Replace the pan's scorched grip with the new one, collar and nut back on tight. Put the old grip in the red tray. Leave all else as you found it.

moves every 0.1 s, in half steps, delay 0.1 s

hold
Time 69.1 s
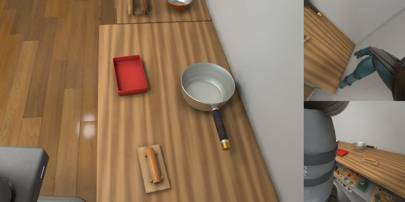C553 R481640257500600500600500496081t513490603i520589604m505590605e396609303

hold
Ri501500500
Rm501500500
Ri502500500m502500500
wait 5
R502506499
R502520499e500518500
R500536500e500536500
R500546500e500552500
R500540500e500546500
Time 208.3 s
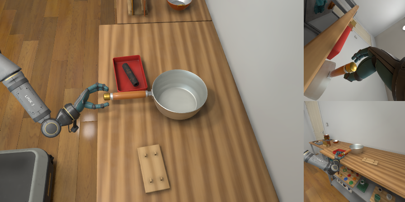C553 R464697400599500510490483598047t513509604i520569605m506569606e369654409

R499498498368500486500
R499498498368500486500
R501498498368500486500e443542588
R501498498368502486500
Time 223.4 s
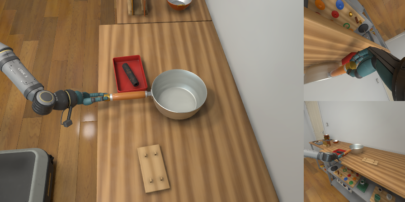C553 R464697399599500511492563578019t512523604i521555605m505554605e360654421

R499500498632500514500
R499502498632500514500
R499502498632500514500
R499500498630498514500e531522446
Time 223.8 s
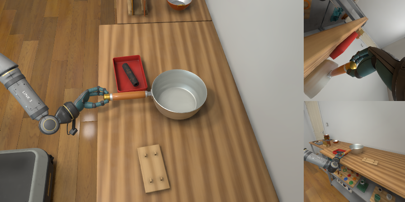C553 R464697399599500511489487599019t512523604i521555605m505554605e369653407

R499500498630498514500
R500502500630500514500t504516495i498492497
R500502500632500514500
R500502500630500514500
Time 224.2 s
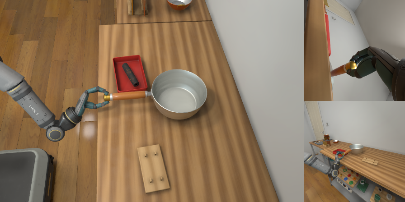C553 R464697399599500511494419559019t512523604i521555605m505554605e374656398

R500500500630500514500
R500500500630500514500
R499500502630500514500
R499498502630500514500
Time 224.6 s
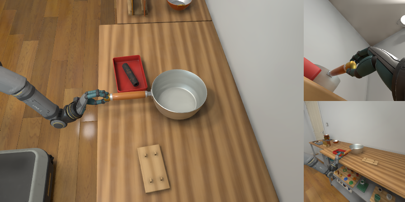C553 R464697399599501511502402483019t514523604i520555605m505554605e375657393

R499498502630500514500
R500498500630500514500
R500498500630500514500
R498498501630500514500t501515496i498490498
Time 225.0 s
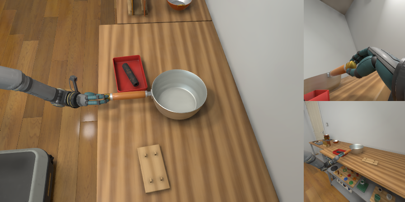C553 R464697399599500512510444418019t514523604i520555605m505554605e374653387

R498498501632500514500
R498498501630500514500
R500496500630500514500
R500496500626500515500
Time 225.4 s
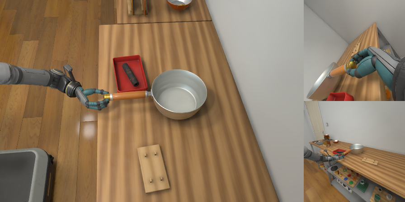C553 R464697399599500512511522403019t513523604i520555606m505554605e369645379

R500496500609500512500
R500496500586500510500
R500496500551498505500
hold
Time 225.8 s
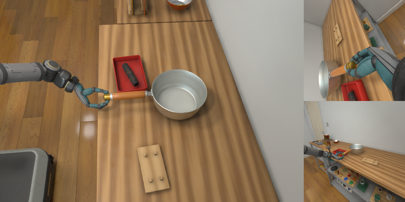C553 R464696400599500511507579439019t512523604i520555606m505555605e363640369

hold
hold
hold
hold
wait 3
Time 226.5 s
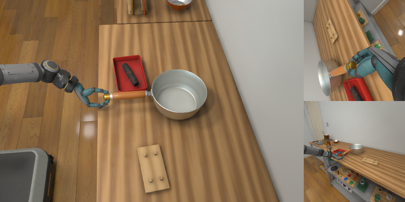C553 R464696400599500512506585447019t512523604i520555606m505555605e362639367

Rt502508498i499495498m500497499
R498498501498500501500t499500500i500499500m500499500
R498498501494500500500t500499500i500501500m500501500
R500498500489500499500t500498500i500501500m500501500
R499498498481500497500t500498500i500502500m500502500
R499498498468500496500t500497500i500502500m500502500
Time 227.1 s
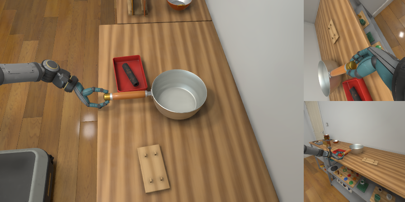C553 R464696400599500512507582444024t512521604i520557606m505557605e362639368

R499498498447500494500t501492500i499509499m500509499
R500500500428500493500t501489500i500512499m501514499
R500500500406500490500t501491500i500509500m501511500e533528547
R499500498391502488500m501504500
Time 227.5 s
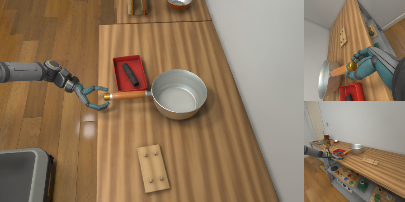C553 R464696400599500512510559420042t512513605i520567605m505568605e364640373

R499500498380500487500i500501500
R500500500378500485500
R500500500376500486500
R500500500377500483500
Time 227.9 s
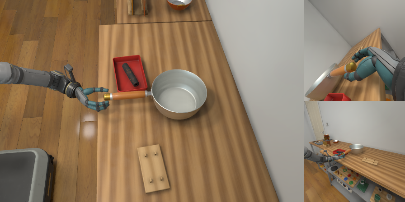C553 R464696400599501512512490401047t513509604i520569605m506570605e370646382

R500500500378500485500
R499500498378500485500
R499500498376500486500
R499500498376500486500
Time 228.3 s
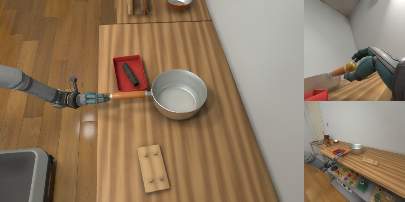C553 R464696400599501511508424435047t513509604i520569605m506569605e374653390

R499500498378500485500
R501500498378500485500
R501500498378500487500
R499498498377500488500
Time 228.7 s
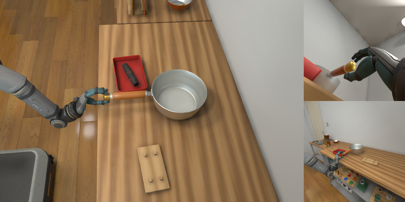C553 R464696400599500511499400505047t513509604i520569605m506569605e375657395

R499500498377500488500
R499498498378500487500
R501500496393500488500
R501498496412500489500
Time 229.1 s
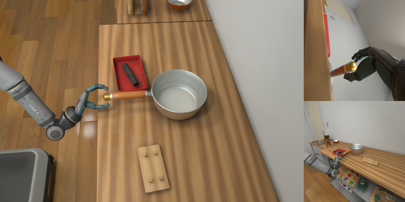C553 R464696400599500511492431572047t513509604i520569605m506569605e373656399

R501500496445500494500
R499498498
hold
R500498500500500500500
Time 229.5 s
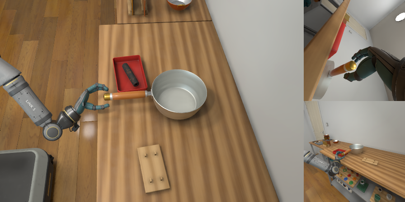C553 R464696399599500511490458590047t513509604i520569605m506569605e371654403

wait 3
R500502500
R499502502
hold
hold
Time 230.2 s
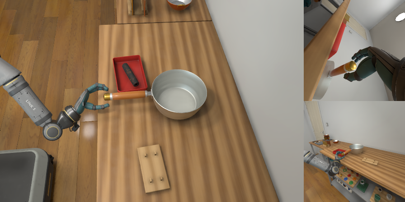C553 R464696400599500511490458590047t513509604i520569605m506569605e371654403

R500500500
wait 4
Rt500505500i500495500m500495500
hold
Rt500505500i500495500m500495500
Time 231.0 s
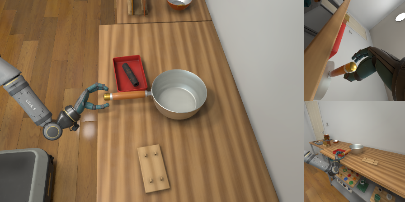C553 R464696400599500511490458590046t513510604i520568605m506568605e371654403

Rt500504500i500495500m500495500
Rt500504500i500495500m500495500
Rt500504500i500495500m500495500
Rt500504500i500495500m500495500
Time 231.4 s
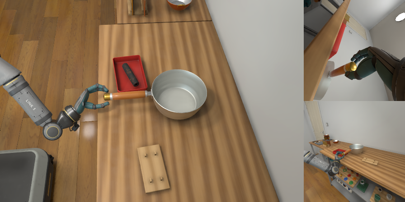C553 R464696400599500511490458590033t513516605i520562605m506562605e371654403

Rt500504500i500495500m500495500
Rt500504500i500495500m500495500
Rt500504500i500495500m500495500
Rt499500500i500495500m499500500
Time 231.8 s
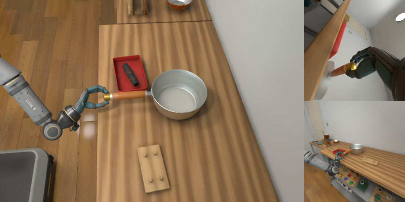C553 R464696400599500511490458590024t513520605i520556605m506556605e371654403

Rt500504499i500498499m500498499
Rt501512497i499496498m500495498
Rt501518495i499494498m500492497
R499500498504498501500t501514497i499495499m500494498
R499498498511498501500i499494499m499493498
R499498498521500502500t501513497i499493498
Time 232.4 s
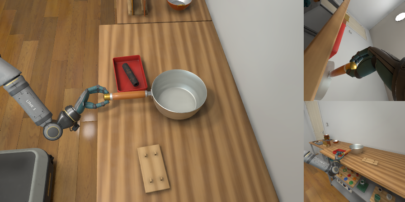C553 R464697400599500512489457589020t513522604i520554605m506555605e371654403

R499498498530500504500
R499498498536502505500t501514496
R499498498540500504500m500493497
R500498500540500504500t502515496
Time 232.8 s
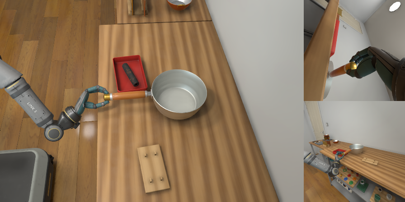C553 R464696400599500511491441580019t512522604i521553605m505554605e372655401

R500498500540500504500i498493498
R499498498538500504500t502516495
R499498498540500504500m500493497
R499498498540500504500t503517495
